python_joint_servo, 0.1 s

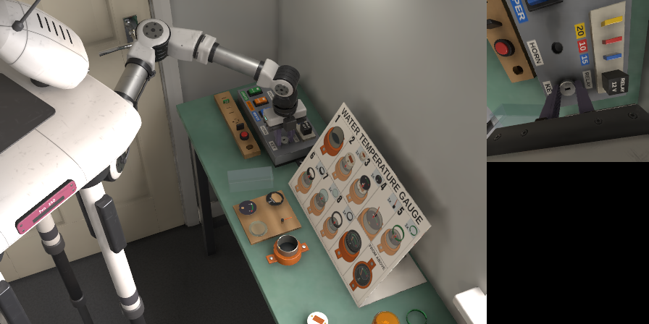R joints -28 103 103 99 79 76 -130, 727 -180 61, 0 0 -100, 88 -48 0, 26. Torso joints 612. Base. Camera -347 -982 1514, 49 44 -76, 64 -77 -3
arm.servo_j([-0.484, 1.796, 1.791, 1.733, 1.378, 1.322, -2.266])
arm.gripper.move(0.026)
torso.move(0.612)
base.move(0.000, 0.000, 0.000)

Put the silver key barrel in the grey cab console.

arm.servo_j([-0.477, 1.778, 1.810, 1.725, 1.391, 1.309, -2.265])
arm.gripper.move(0.000)
